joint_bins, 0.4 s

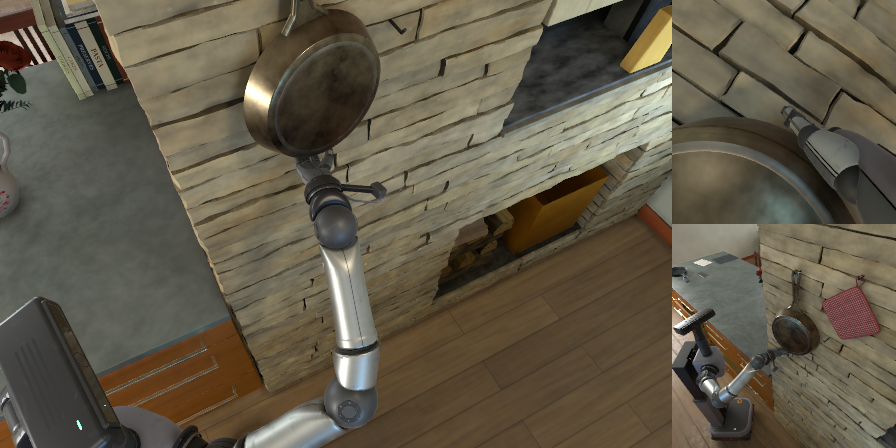R joints 124 48 99 73 110 38 11, 618 -157 1533, 74 33 59, 38 52 -76, 0, tips 54 80 67, 19 67 88, 4 69 93, -11 62 88. Torso joints 827. Camera 37 -394 2170, 52 18 -84, 31 -95 0

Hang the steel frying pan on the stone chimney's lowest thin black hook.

128 125 130 122 133 135 123 0 128 128 128 128 131 128 128 128 128 128 129 128 128
